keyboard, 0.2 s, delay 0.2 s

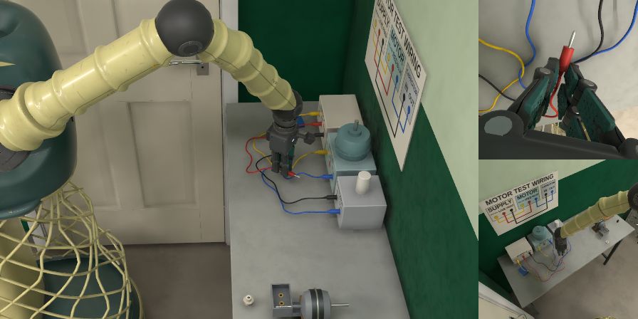R 126 1231 1268, 0 100 0, -50 0 -87, 11. Camera 1323, 0 69 73, 100 0 0

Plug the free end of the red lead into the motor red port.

> d24 f12 w14 q12 x11
